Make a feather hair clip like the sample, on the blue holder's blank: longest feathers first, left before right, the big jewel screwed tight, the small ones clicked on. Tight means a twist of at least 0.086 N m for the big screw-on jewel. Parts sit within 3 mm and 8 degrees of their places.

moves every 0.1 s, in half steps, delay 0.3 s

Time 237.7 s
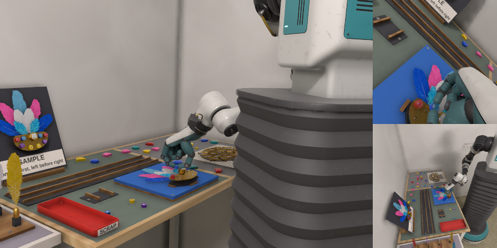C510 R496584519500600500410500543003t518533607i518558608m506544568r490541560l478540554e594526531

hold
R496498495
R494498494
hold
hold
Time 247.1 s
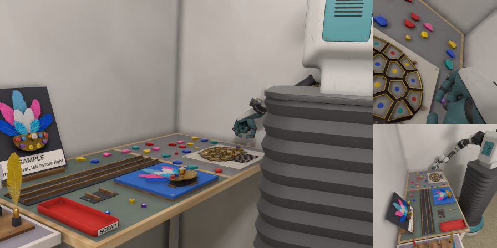C510 R563584642500600500424500565010t518529606i518564608m506543574r490541566l479539560e637498585

R495546525
R496544507
R499526497502498501500
R500508496
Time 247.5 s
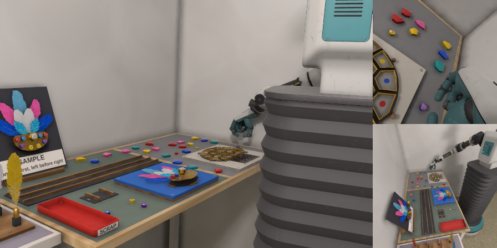C510 R562589655500600499420500560010t518529606i518564608m506543574r490541566l479539560e626509583

hold
hold
hold
hold
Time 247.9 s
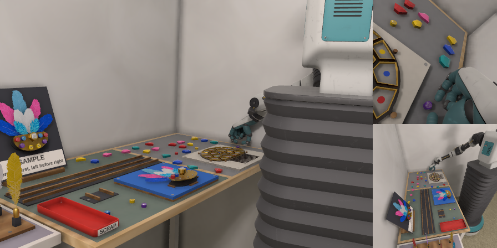C510 R562595656500600500419500559010t518529606i518564608m506543574r490541566l479539560e623512581

R501494498
R502494496
hold
hold
hold
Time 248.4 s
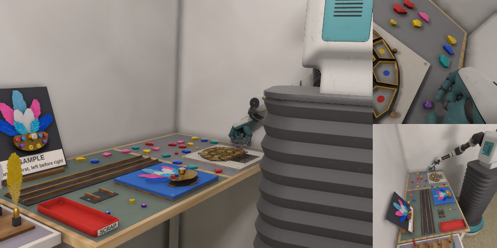C510 R562595656500600500419500559010t518529606i518564608m506543574r490541566l479539560e623512582

R489504499501496498500
R482514499501492498500
R483520498500492500500
R493520496
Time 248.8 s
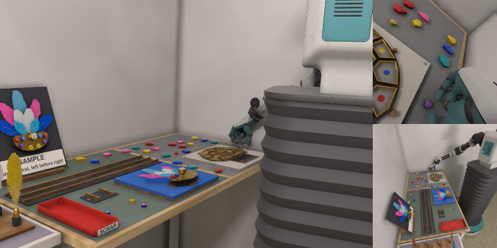C510 R562595656500600500419500558010t518529606i518564608m506543574r490541566l478539560e622513581

hold
R500500496
hold
hold
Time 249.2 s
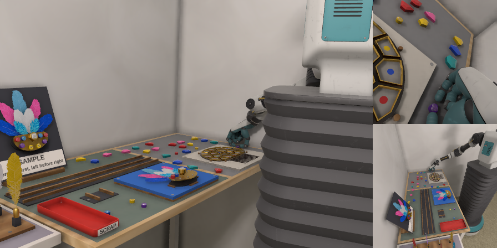C510 R560600656500600500417500555010t518529606i518564608m506543574r490541566l479539560e616516581

hold
Rt500504500i501495500
hold
Rt500504500i501495500
Ri501495500
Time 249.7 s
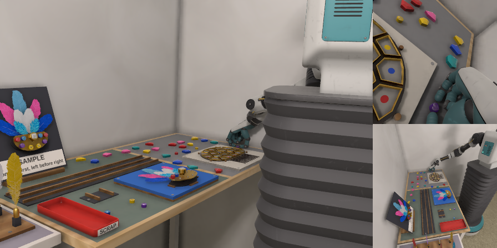C510 R560599656500600500417500555008t518530606i518563608m506543574r490541566l479539560e617516580

Rt500499499i500499499
Rt500501498i500497498m500500498r500500498l500500498
Rt500502498m500500497r500500497
Rt500504499i500496499m500500497l501500497
Rm500500497r500500497
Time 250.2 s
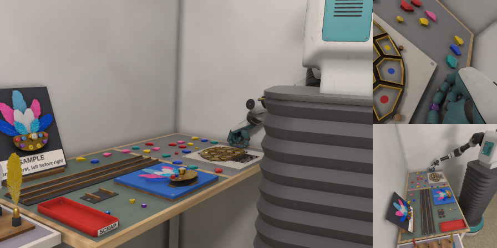C510 R560599656500600500417500555004t518532606i519559608m506543574r490541566l478539560e617516581

Rm500500497r500500497l501501498
Rt500503499i501496498m500500497l500500498
R499494497m500500497r500500497l500500498
R499478497t500502499m500500497l500500498
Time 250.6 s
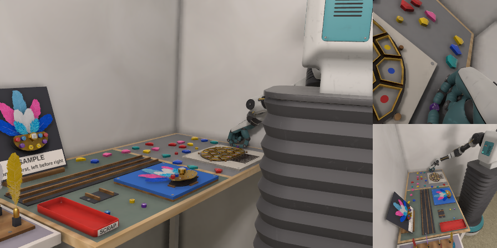C510 R560599656500600500417500555002t518533606i518558608m507543570r490541562l479540557e617516581

R499458497m500501498r499501498l500501498
R500432496i500497498
R496422491500502500500m500500501
R485436473498512499500t500501499r500501501l500500501
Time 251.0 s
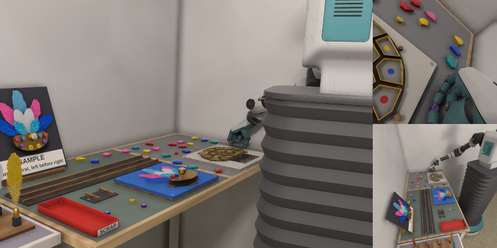C510 R560597656500600500417500555002t518533606i519558608m507544566r491540559l479540554e620514581

R473462458498524499500
R464482446500532500500m500500501r500500501
R458492440500536500500
R459496438500538500500
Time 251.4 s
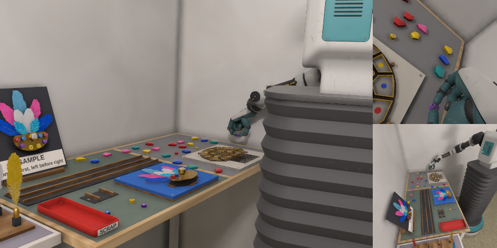C510 R558585653500600500420500560003t518533606i518558608m507544567r490542559l478541554e629506584

R458496440500540500500
R458498440500540500500
R458498440500540500500
R459498441500538500500
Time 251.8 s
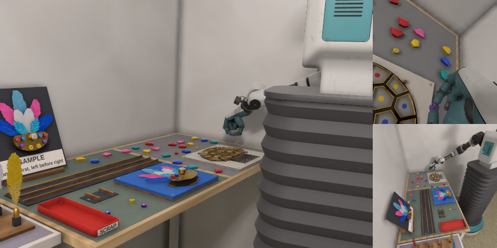C510 R550583641501600500438500578003t518533606i518558608m507544567r490541560l478541554e629515576

R459496438500538500500
R459496438500538500500
R458498440500540500500
R458500440501538498500
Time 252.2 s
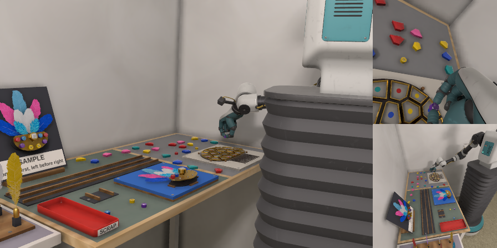C510 R542583629500600500462500593003t518533606i518558608m507544567r490541560l478541554e620529564

R458500440501538498500
R459498441500538500500
R459498438500540500500
R460498439500538500500
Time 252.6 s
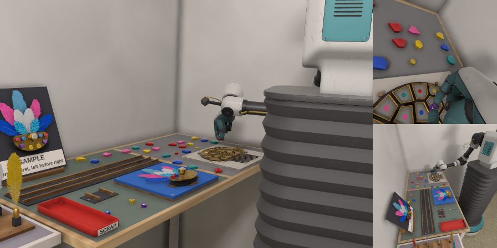C510 R533583617500600500489500599003t518533606i518558608m507544567r490541560l478541554e604540550

R459498441500538500500
R459498441500538500500
R459498441501538498500
R461498442501536498500
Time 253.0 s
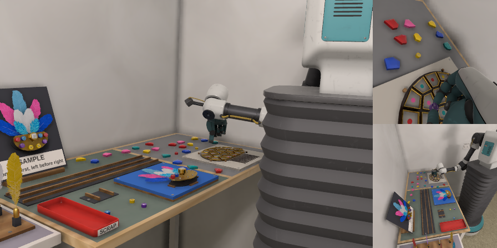C510 R525583604500600500517500598003t518533606i518558608m507544567r490541560l478541554e588543537

R464496446500536500500
R474496460500526500500
hold
hold
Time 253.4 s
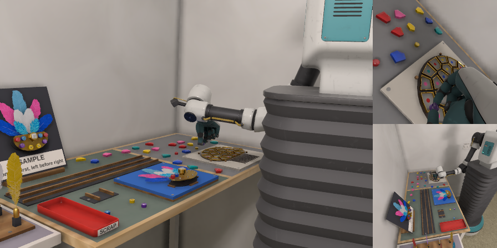C510 R516583592500600501543499590003t518533606i518558608m507544567r490541560l478541554e573540528

R503498499
hold
hold
hold
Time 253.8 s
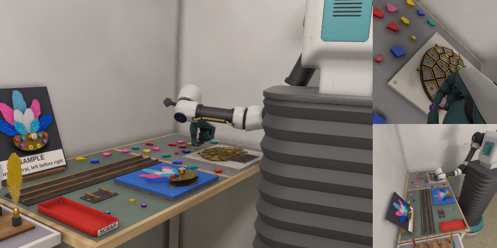C510 R514583589501600501551499586003t518533606i518558608m507544567r490541560l478541554e571540527

R502498496
R501500498
hold
hold
hold
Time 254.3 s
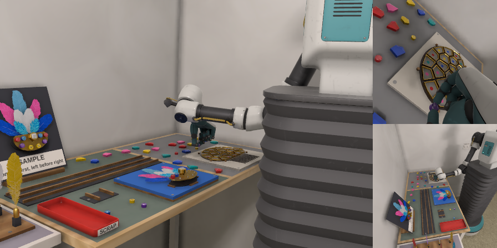C510 R514584589500600501550499586003t518533606i518558608m507544567r490541560l478541554e571540527

B500501500
B500506499
B499515497
R499494493500500500500 B498525496
B498534494
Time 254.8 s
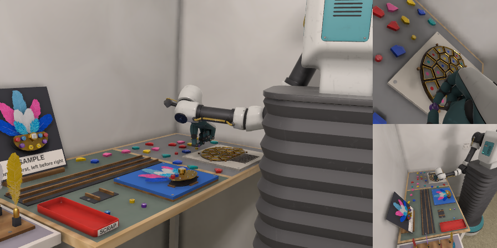C510 R514584589500600500551499586003t518533606i518558608m507544567r490541560l478541554e571540526

B498541493
B498548492
B498554491
B498558490
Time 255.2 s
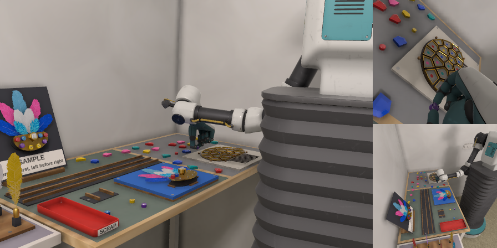C510 R512583576500600500552500585003t518533606i518558608m507544567r490541560l478541554e567540513

B497560489
B497561489
B497562490
B497559490
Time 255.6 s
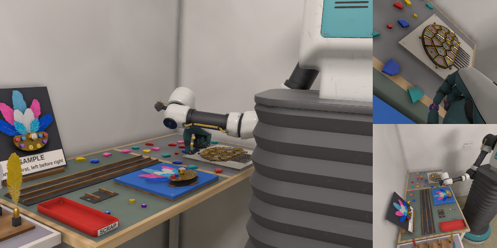C510 R507583555500600500554500584003t518533606i518558608m507544567r490541560l478541554e561540490

B497555490
B498552491
B498545493
B498538494
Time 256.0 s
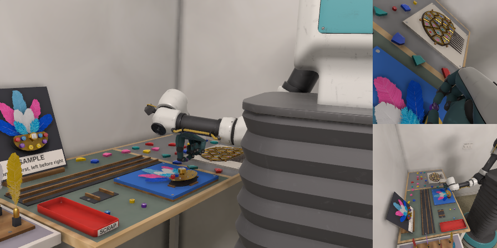C510 R502583533500600500557499582003t518533606i518558608m507544567r490541560l478541554e554540467

B498530495
B499521496
B500511498
R503500504
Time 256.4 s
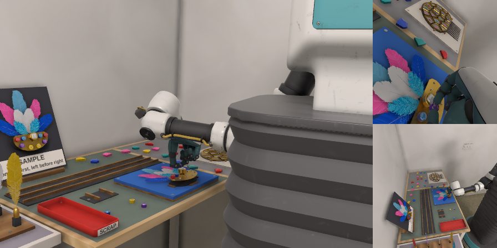C510 R497583518501600500559499581003t518533606i518558608m507544567r490541560l478541554e548540451

hold
hold
hold
hold
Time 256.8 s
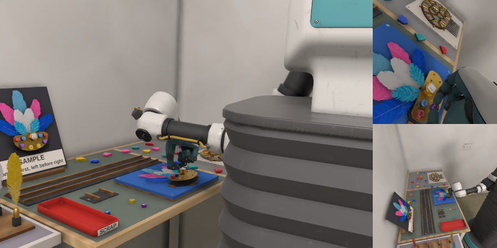C510 R497584516500600500559500581003t518533606i518558608m507544567r490541560l478541554e547540449

hold
hold
hold
hold
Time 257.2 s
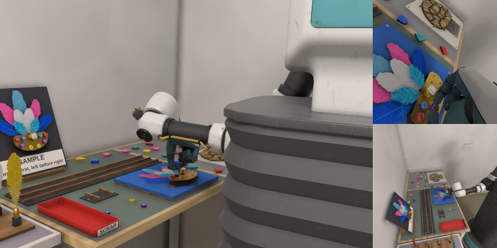C510 R497583516500600500559499581003t518533606i518558608m507544567r490541560l478541554e547540449

R505500491500498500500
R511504483
R511510483500498500500
R507514488
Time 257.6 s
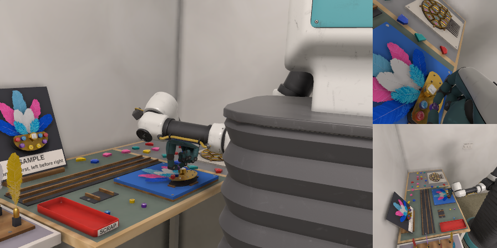C510 R497584516500600500559500581003t518533606i518558608m507544567r490541560l478541554e548540448

R504518493
R501518498
R500516500
R498510499
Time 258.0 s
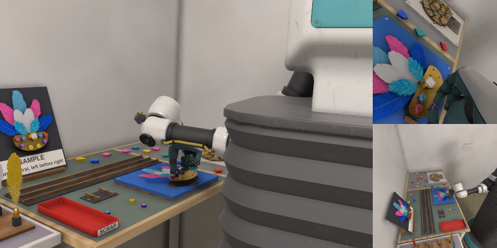C510 R499587513500600500558500582003t518533606i518558608m507544567r490541560l478541554e550541446

R499502497
hold
hold
hold
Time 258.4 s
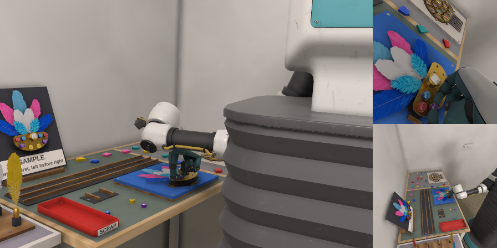C510 R499590514500600500558500582003t518533606i518558608m507544567r490541560l478541554e550541446

Ri500498500
Rt499500500i500499500
Rt500498500i500502500
R501496498t500496501i500503499
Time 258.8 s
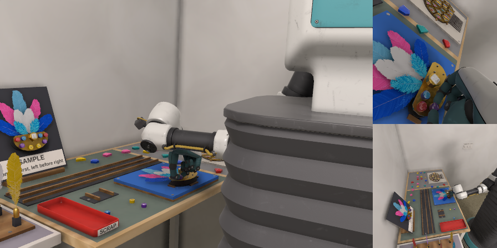C510 R499590514500600500558500582003t518533606i518558608m507544567r490541560l478541554e550541446

R501486498
R501476498t500499500i499503500
R499480497m500500503r500500502l500500502
R499490497m500500505r500499504
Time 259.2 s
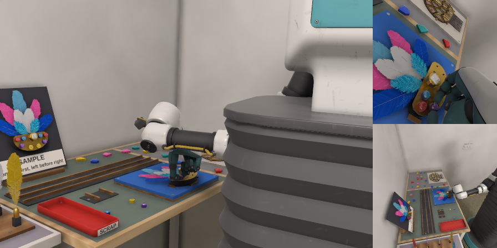C510 R499589513501600500558500582007t518530607i518561607m507544567r490541560l478541554e550541446

Rm500500505r500499505
Rm500500502r500499503l500500502
Rm500500502r500500502
hold
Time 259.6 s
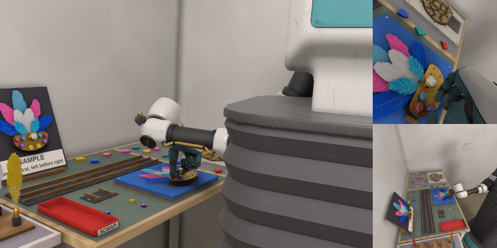C510 R499587513500600500558500582008t518530606i518563608m507544572r490540564l478541556e550541446

Rr500500501l501498502
R500496500
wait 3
Rt500505500i501495500
R501496498
Ri501495500
Rt500502500i500495500
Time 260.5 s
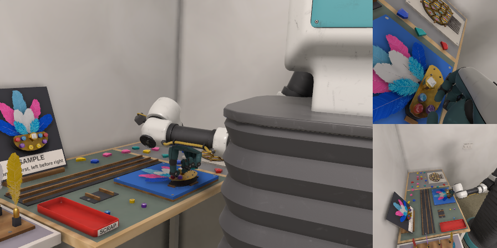C510 R499587514500600500558500582008t518530606i518563608m507544574r490540566l479539559e550541446

R501498498i500495500
Rt500497500i501495500
Rt500498500i500499500
Rt500502498i500498498m500500499r500500499
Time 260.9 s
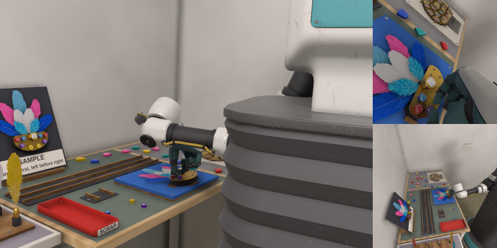C510 R499587514500600500558500582000t518536607i519556608m507544574r490540566l479539559e550541446

Rt500504500i500498500m500500501r500501500
Rt500505500r500501500
Rt500504501r500500501
Rt500504500i500499500
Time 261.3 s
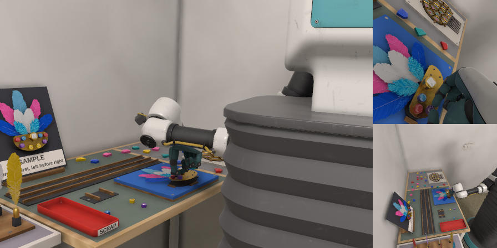C510 R499587514500600500558500582000t518536606i519553607m507544573r490540566l479539559e550541446

R501496498t500504500
Rt500501499i500498499m499500500r500500499
Rt501502498i501496498m500500497r500500497l500501498
hold
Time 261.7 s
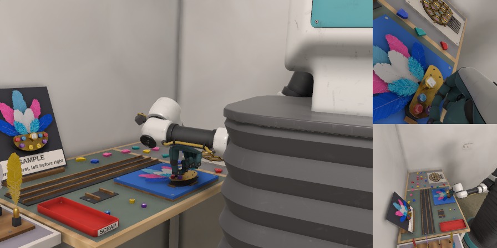C510 R499587514500600500558500582000t517540607i519552609m507543574r490540567l479539559e550541446

R501498498t500502499m500500497r500500497l501500498
R501500498m500500497r500500497l500501498
R501504498m500500497r500501498
R501508498r500501498l500501499
R500512496
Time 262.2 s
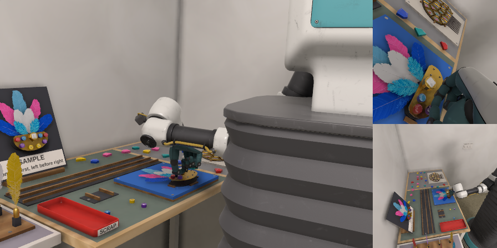C510 R499587514500600500558500582000t518540606i520551608m506544571r490540563l479539557e550541446

R500514496t500502499i500498499l501500499
R500520496t501504498i501496498
R500524496t501506497i501494497m500501498r500501498l500500498
R501526494m500500497r500500497l500500498
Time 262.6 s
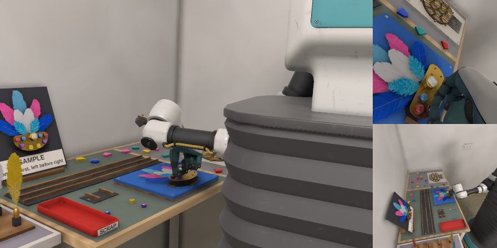C510 R499588514500600501558499582000t517540606i520551607m507544569r490541561l479541555e550541446

R501526494498498499500m500500497r500501497l500500498
Rt501506499i500495499m500500497l500501498
hold
R501524494496500498500m500501498r499501498l500501499
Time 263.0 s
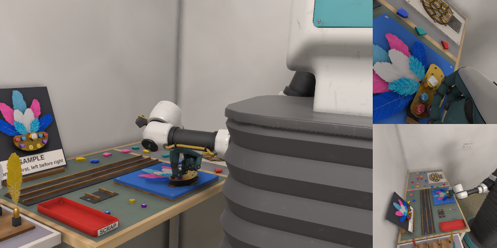C510 R499589514499600502558499582000t517540604i520550605m507544566r490541559l479541553e550541446

hold
R502530492l500500499
R500534491
R500534491
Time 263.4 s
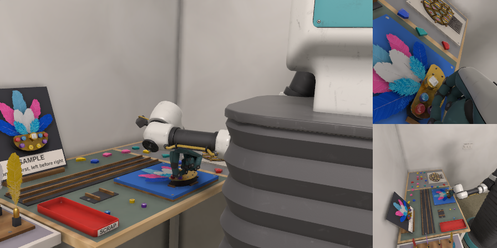C510 R499589514499600502557499582000t517540604i520550605m507545563r490543556l478542552e550541446

hold
hold
R502508492t501504500i500496500r500500501l500500501
R502486492t501499502i499503502m500499504r500499504l500500503
